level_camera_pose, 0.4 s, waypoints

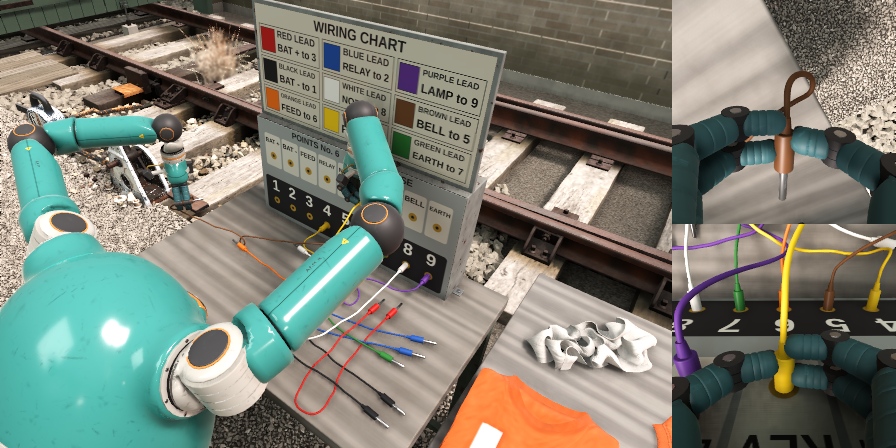R 70 657 923, 6 100 8, -81 0 58, 4, tips 0 -12 129, 12 8 129, -12 11 131. L -415 764 1059, 0 100 -1, -31 0 95, 4, tips 0 12 128, 12 -7 129, -12 -11 131. Base. Camera 1705, 1 62 79, 100 -1 0
R518664481506600508419500558004t500500500i500500500m500500500 L396691515500600499469500595004t500500500i500500500m500500500 B500500500

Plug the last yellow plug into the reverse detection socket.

R515660479506600508419500558020t500492501i500511501m500508499 L398685504499600499469500595000t500477482i500519487m500522486
